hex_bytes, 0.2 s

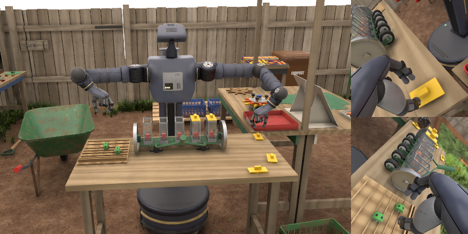R -388 525 1639, 0 100 0, 100 0 7, 42, tips 15 18 124, 24 75 125, 6 75 125, -10 40 66, -21 39 60. L 479 677 1787, 0 100 0, 100 0 -3, 35, tips 15 -22 125, 24 -71 125, 7 -72 126, -10 -41 66, -21 -39 60. Base. Camera 750, 0 33 94, 100 1 0

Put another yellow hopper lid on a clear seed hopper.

8008008008008008009168008008008008008008008008008008008008008008007FD80489A800800800BFD7FE7B280080184580180084E800800800800800800800800800800
